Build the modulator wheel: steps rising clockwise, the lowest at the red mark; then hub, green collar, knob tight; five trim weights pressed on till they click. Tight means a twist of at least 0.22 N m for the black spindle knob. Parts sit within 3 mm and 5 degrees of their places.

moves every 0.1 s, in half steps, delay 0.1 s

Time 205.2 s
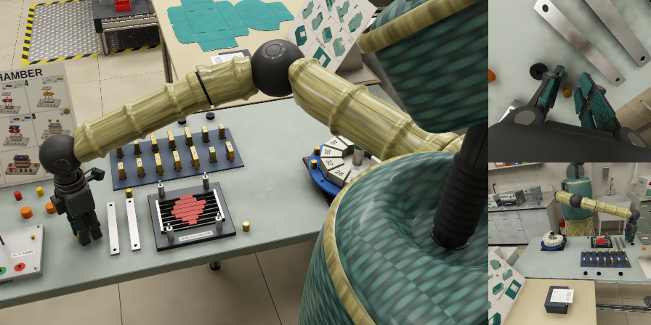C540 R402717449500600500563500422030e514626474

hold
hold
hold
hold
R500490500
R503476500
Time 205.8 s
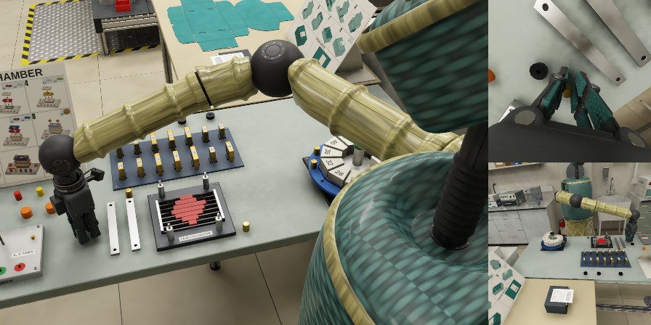C540 R401717449500600500563500422016e514625474

R507454502500504500500
R517436504500512500500
R539424512500528500500
R564424516500542500500
R589434521500558500500
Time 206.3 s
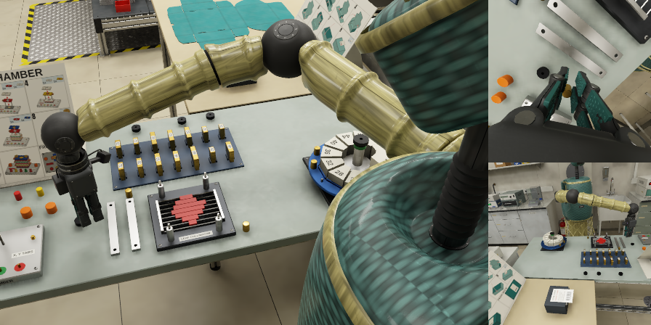C540 R408702451500600501550501413016e520616477

R607452527499570498500
R613474530499576498500
R614490529499578498500
R614498529497576497500
R614498529499576498500
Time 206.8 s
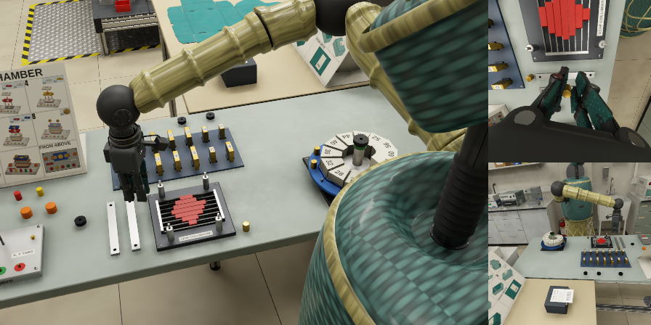C540 R440693459499600501478500402016e550597490

R614500529499576498500
R616500527499576498500
R613500527499576498500
R614500529499578498500e601468511
R614500529500578497500e603472507
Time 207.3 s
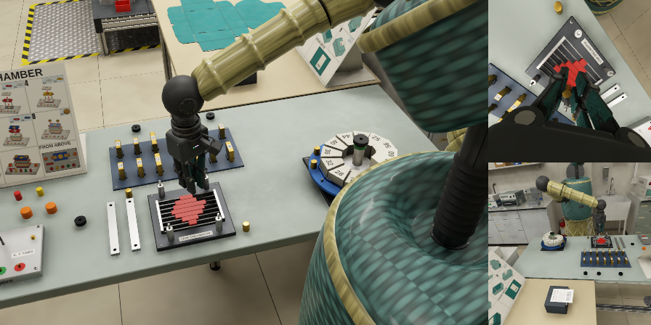C540 R471693467499600500419499442016e578586494

R616500527500576497500
R614500526499576498500
R613498527499576498500
R614500529500576497500
R613500527500576497500
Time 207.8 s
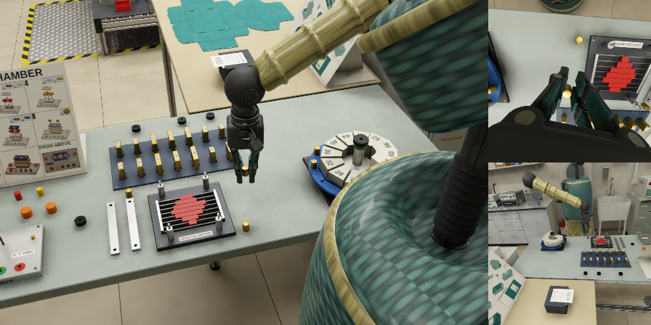C540 R499693474499600500400499504016e602580493

R613500527500576497500e608490481
R613500527500576497500
R611502528499576498500
R606500525499572498500
R588500522500560497500
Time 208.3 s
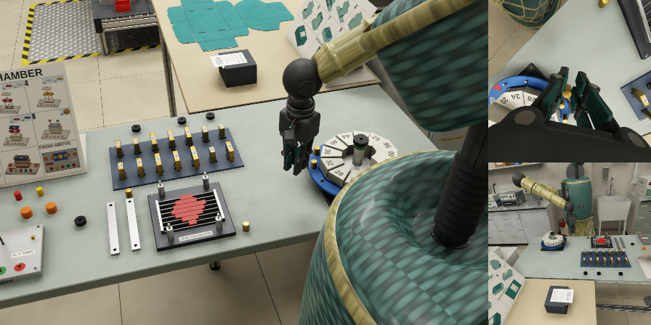C540 R530693482499600500427499569016e633578487

R564502516502544496500
R535506510500526497500e533510490
R514514504
R504532502500502497500
R501544502
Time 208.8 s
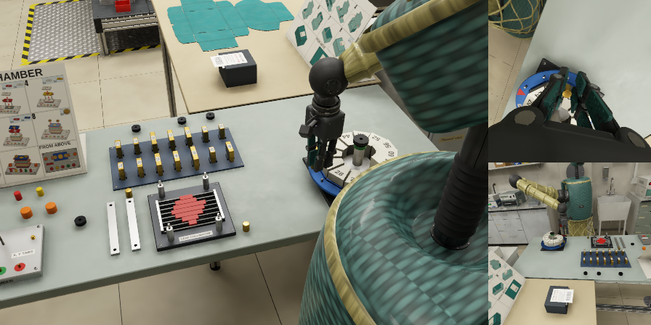C540 R542696485500600500450500586016e648580483

R499536498
R500522497501500502500
R502510499
R500504500
hold
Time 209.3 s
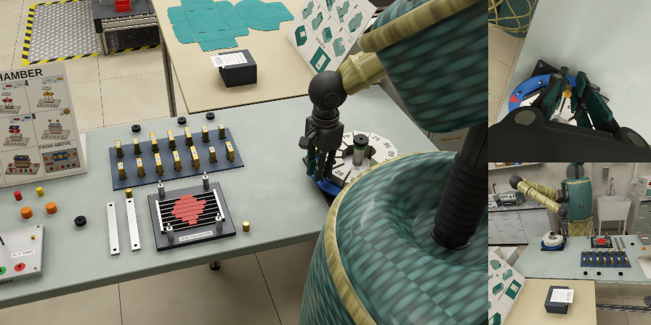C540 R543703485500600500450500587016e645583485

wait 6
R499500498
hold
hold
R499498498
hold
R499500498
R496506498
R495512497
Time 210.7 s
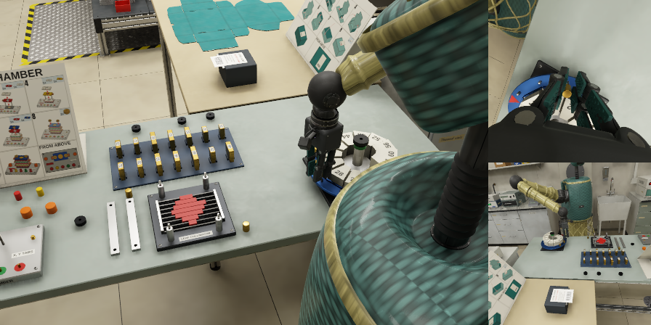C540 R542703485500600500450500586016e645583486

R496514498
R499512498
R500508500
R500506500
R499504498
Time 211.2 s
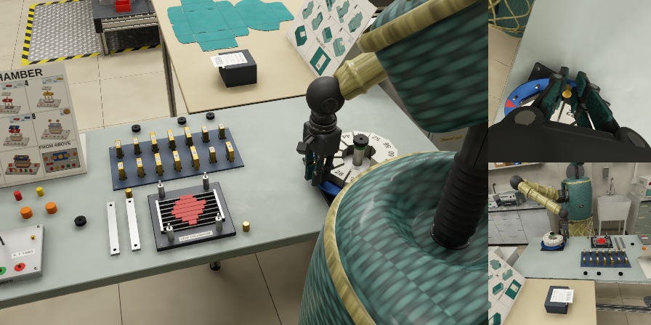C540 R542707485500600500450500586016e643584487

hold
hold
R499508498
R499516498
R499518498
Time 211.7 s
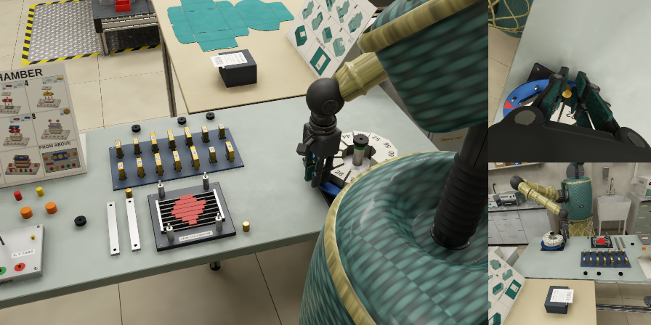C540 R542708485500600500450500586016e642584487

R500520500
R500518500
hold
hold
hold
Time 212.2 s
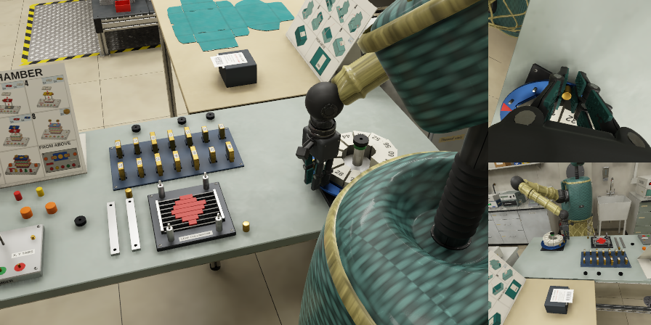C540 R542710485500600501449500586016e641584488

R500500500
R500492500
R500490500
hold
hold
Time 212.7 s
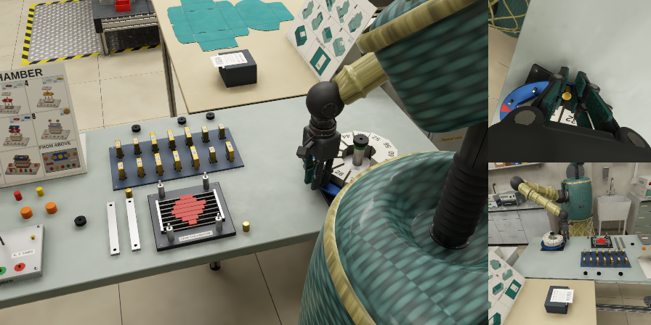C540 R542710485499600500450500586015e642585488

R499490498502500499515
hold
hold
hold
R500496500
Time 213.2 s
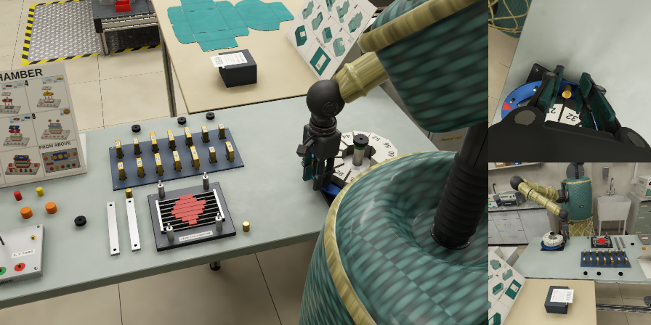C540 R542708485500600500450500586031e642584488

R500488500
R499468498
R497448500e521486485
R486438499e514480485
R470440499
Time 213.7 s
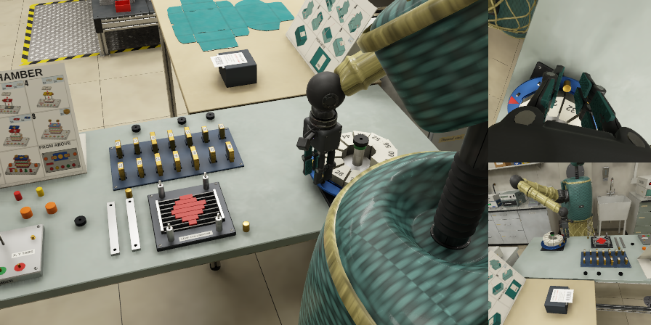C540 R541701485500600500450499586031e645582485

R446452502
R422472501
R408488500499498498500
R401496501
R399500499
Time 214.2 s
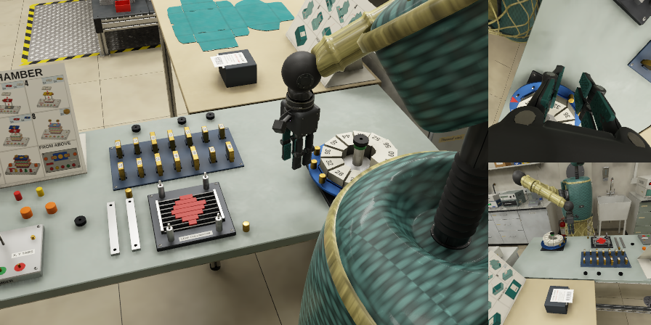C540 R525691485501600500449500586031e630574486

R399500499501498502500e404502517
R401500501
R401502501
R401500501500498503500
R398500501
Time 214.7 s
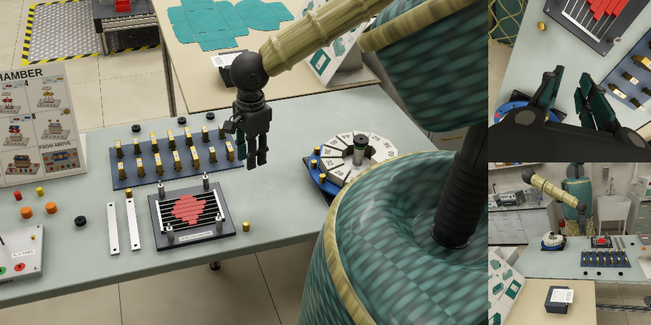C540 R497691484501600500448501585031e602574490

R401500501
R401500501501498502500
R399500502
R401500501501498502500
R401500501
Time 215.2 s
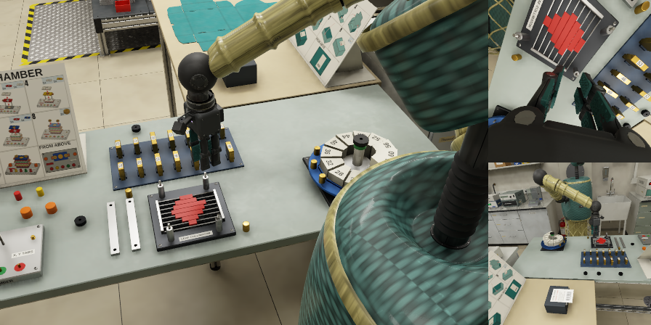C540 R469691484500600500446501584031e576577489

R401502501e416530491
R398506501501498502500
R401514501
R403528501501498502500
R408544500
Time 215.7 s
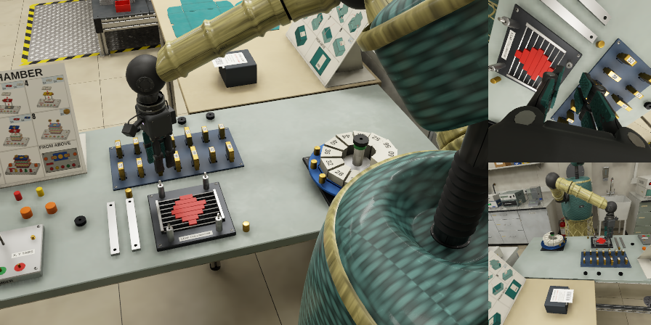C540 R442692484501600500445501584031e552586486

R415556502
R423560503501498502500
R439554502
R459538501
R479520503
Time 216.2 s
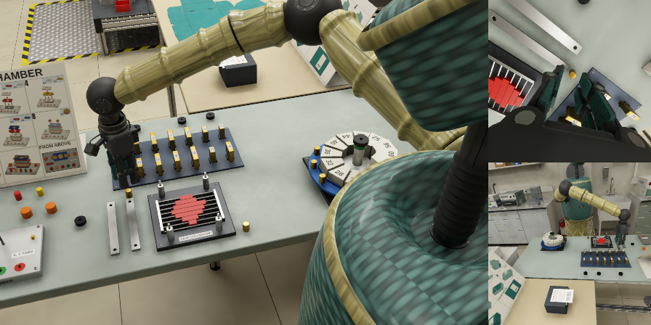C540 R419706484501600499444501583031e530602480

hold
hold
hold
R500500500
hold
hold
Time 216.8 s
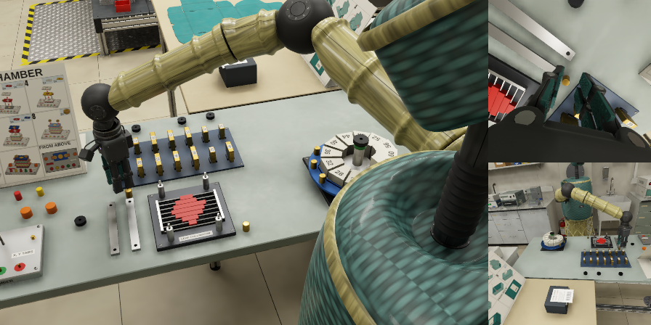C540 R416708484500600500444500583031e527604479

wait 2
R502514496
R502530493
R500538494
R499536496
R500526497
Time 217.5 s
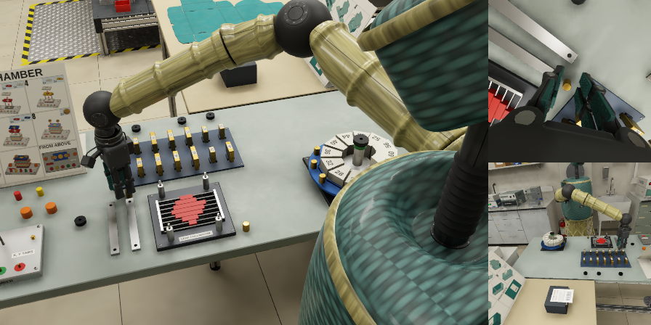C540 R417714483500600500444500583031e526607479

R500512500
R500502500
hold
R500500500500500500477
hold
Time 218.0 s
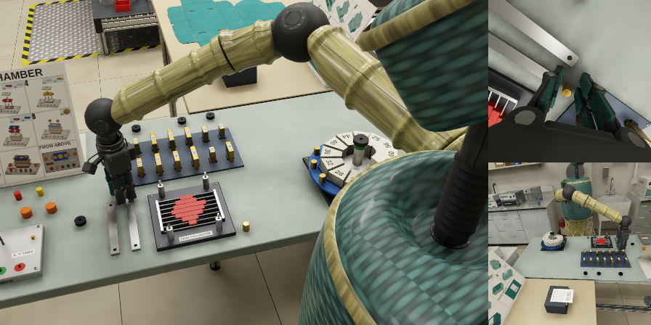C540 R417717483500600500444500583031e526609479

hold
hold
hold
hold
R500490500
R502476499
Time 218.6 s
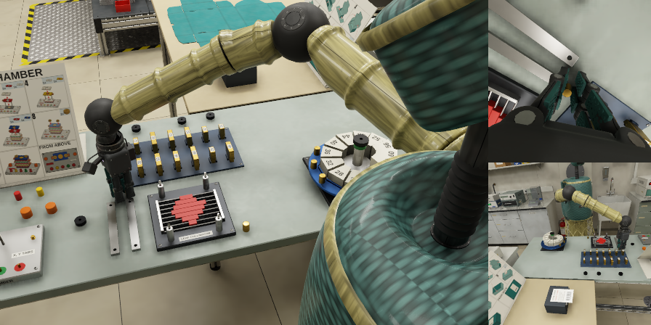C540 R417717483500600500444500583015e526609479

R507452499
R517434498500498500500
R539424496500496500500
R564424495500494500500
R586440492499492498500
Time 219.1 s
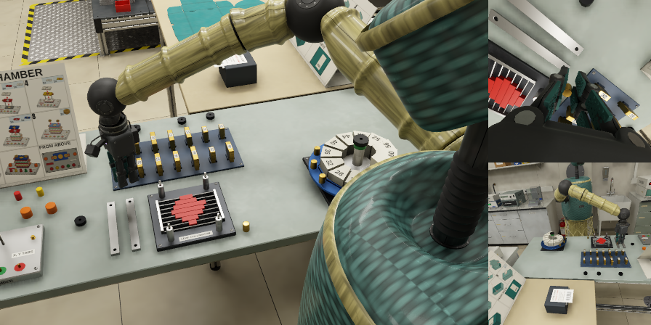C540 R423702482499600501442499582015e532599481

R598460492499490498500
R603482494499490498500
R604494492497490497500
R606500491497490497500
R603500491499490498500
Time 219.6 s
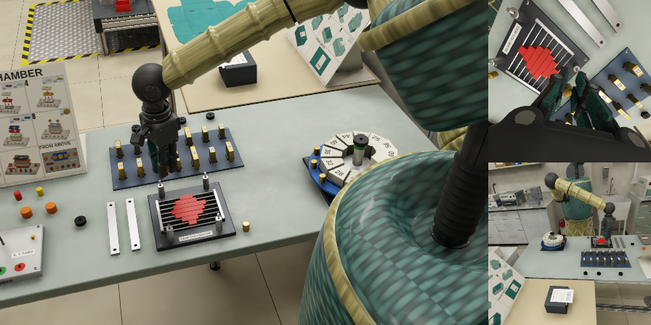C540 R450694481500600500435499576015e556585487

R604500490499492498500
R606500491499490498500e594486517
R606500491499490498500e594492514
R604502492499490498500
R603502491499490498500
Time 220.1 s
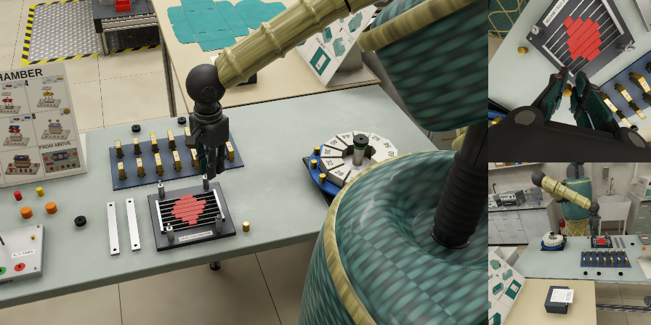C540 R479694478499600500428499570015e581579491

R603500491499490498500
R606500491499490498500
R606500491499492498500
R603500491500492497500
R603500491500490497500e603508491
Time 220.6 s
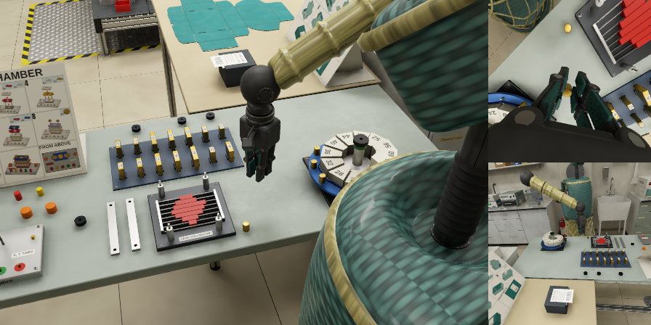C540 R510694476499600500422499562015e614576491

R603500491499490498500
R606502491499490498500
R606502491500490497500
R602500489500490497500
R594500490499490498500
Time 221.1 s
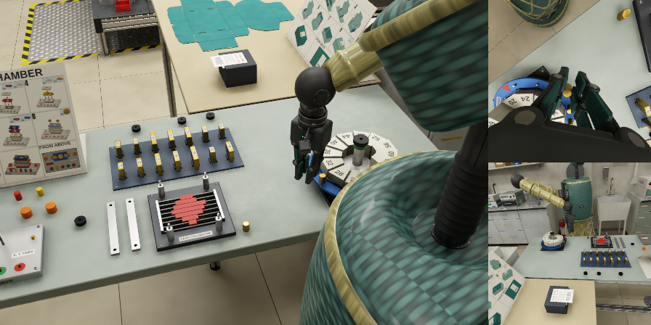C540 R536694474499600500417499555015e639580487

R586502492499492498500
R561504495500494497500e571530479
R537510497
R517528498
R504540499
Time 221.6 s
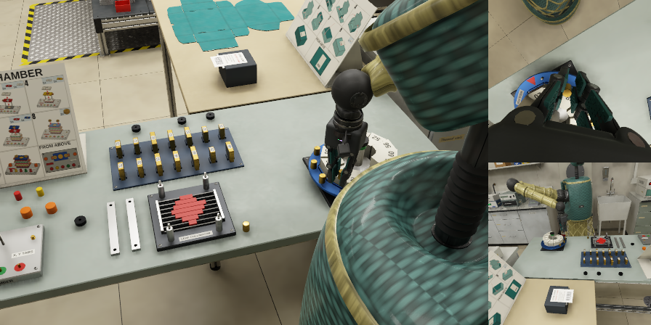C540 R553696473500600500414500550015e662588480

R500536500
R498522501
R500510500
R499504498
hold
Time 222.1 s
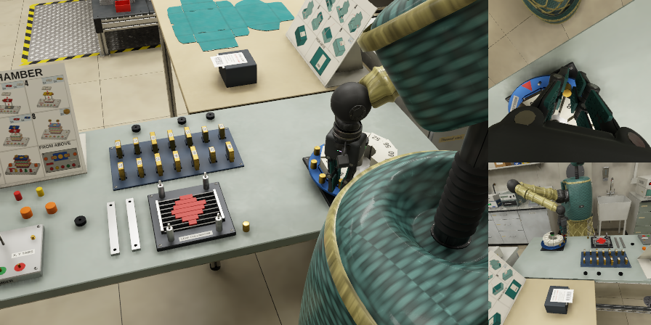C540 R554703473500600500414500550015e660590482

hold
R500498500
hold
hold
hold
R500506500
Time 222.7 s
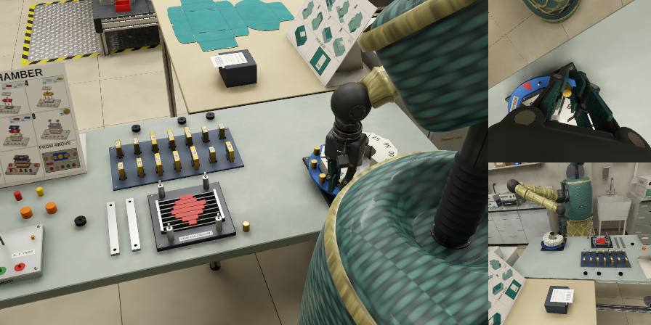C540 R554703473500600500414500550015e660590482

R502512499
R502512499
R500512500
R499510498
R499508498
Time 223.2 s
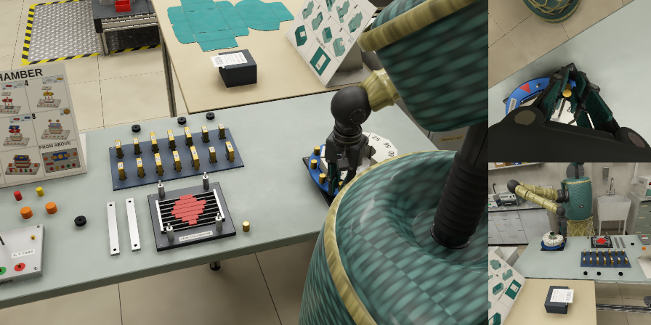C540 R554706473500600500414500550015e659591483

hold
hold
hold
R499508498
R499516498
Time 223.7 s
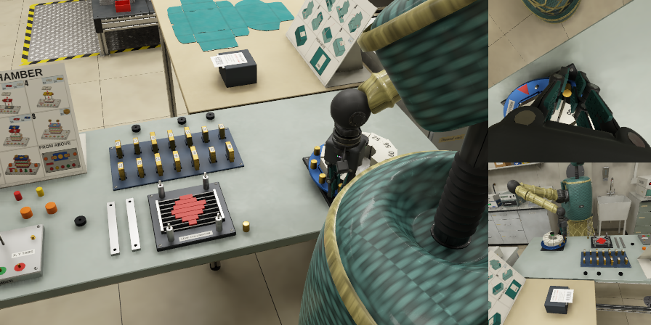C540 R554707473500600500414500550015e658591484

R500518500
R500522500
hold
hold
hold
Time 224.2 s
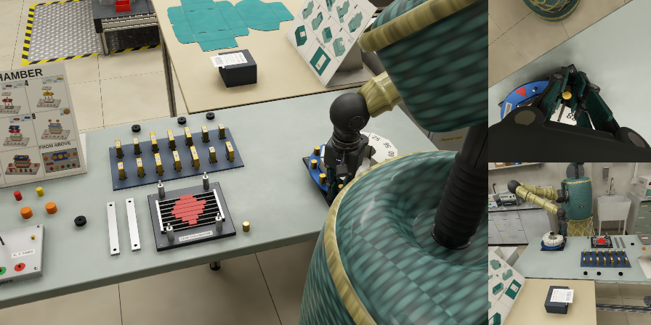C540 R554710473500600501414500550015e657592485

R499502498
R499494498
R499492498
hold
hold
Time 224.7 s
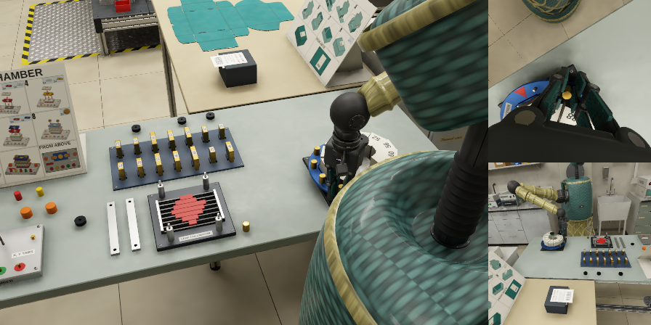C540 R554710473500600500414500550015e658592484

R499492498500500500516
hold
hold
hold
hold
hold
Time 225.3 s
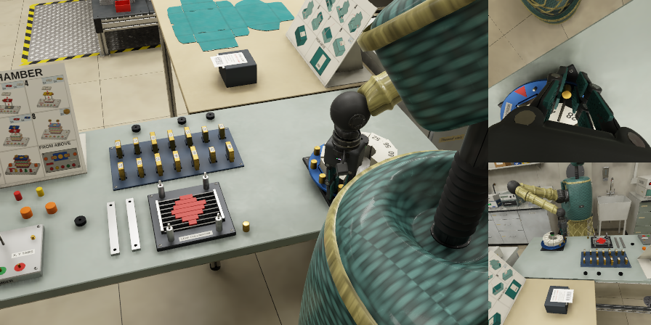C540 R554709473500600500414500550031e658592484

R500496500
R500486500
R499472498
R499462498
R490468495500498500500
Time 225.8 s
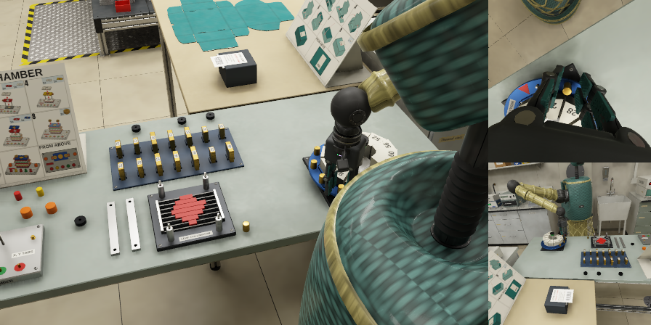C540 R554705473500600500414500550031e659590483

R474484491500496500500
R450496482500494500500e437480522
R425498474500492500500e405474531
R410500469500490500500e384470534
R403500464500488500500e374474531
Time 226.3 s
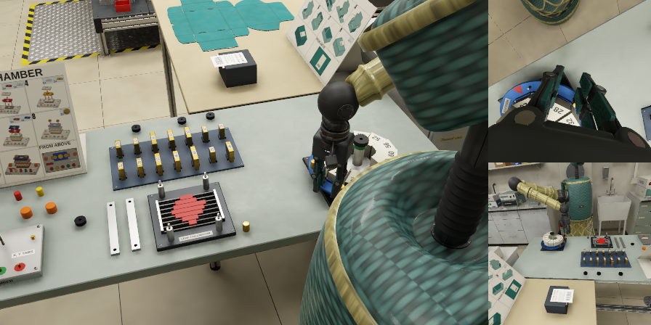C540 R543701469500600500411500547031e647585486

R402500463500488500500e375480526
R401500464500488500500e381484521
R401500464498488501500
R401502464500488503500
R406514464500490503500
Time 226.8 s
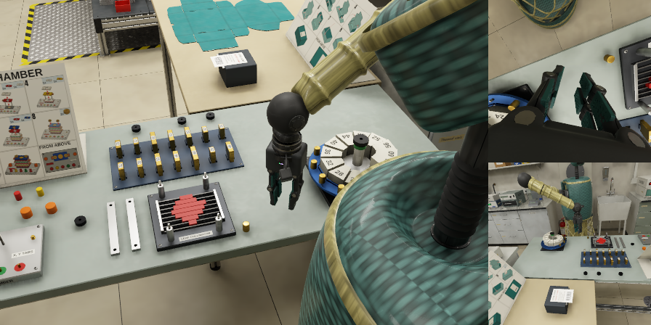C540 R516701459501600500407501536031e612579492

R415530468500490503500
R432536476498492501500
R457530487500496500500
R479516494501498502500
R495506497
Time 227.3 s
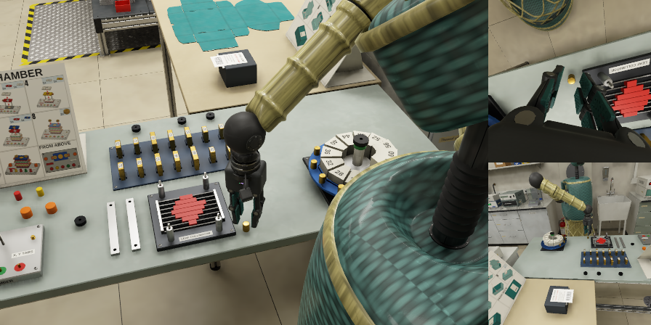C540 R496708452501600500404501528031e584582493

hold
hold
hold
hold
R497514497
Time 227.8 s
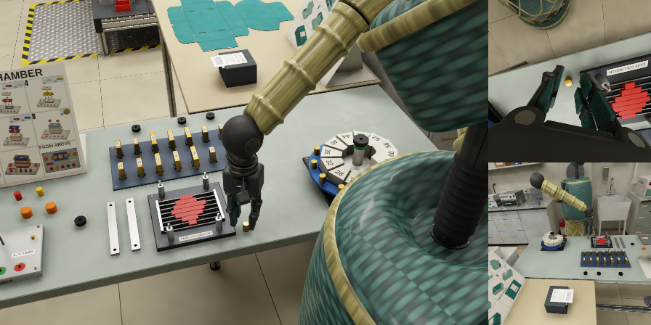C540 R495709451500600500404500528031e585582493

R495530497
R496538498e484528511
R499536498e488526510
R502524499
R499510498
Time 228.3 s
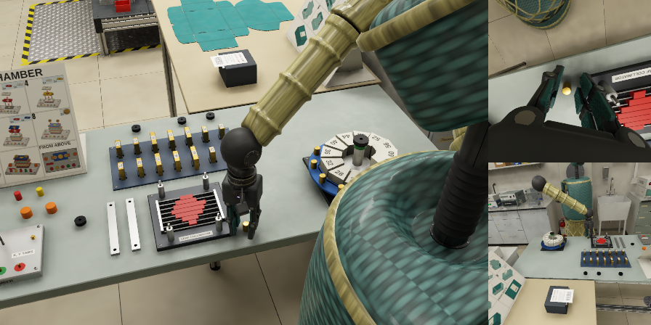C540 R495717451500600500404500528031e581587495

R499508498
R500508500500500500477
hold
hold
hold
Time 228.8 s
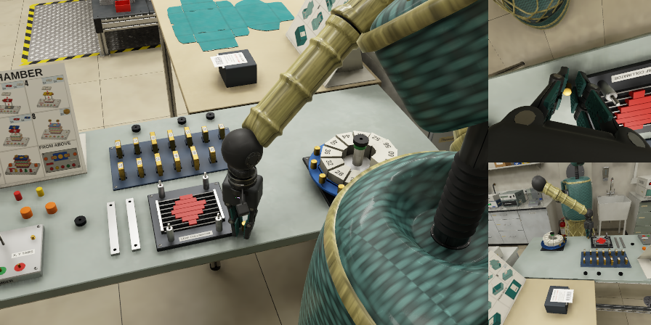C540 R494717451499600501404499528016e581587495

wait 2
R503496497
R503484497
R506458500499498498500
R517438504
R539430509500496500500
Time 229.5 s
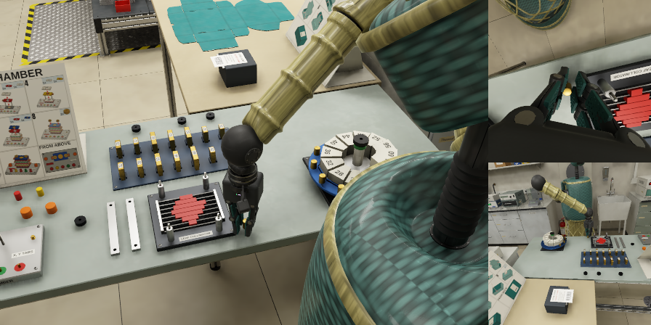C540 R495713451500600500404500528015e583584494

R561434513500494500500
R581452518500490500500
R592472521499490498500e617498495
R596488523499490498500e620510495
R598496522500488497500e616514490
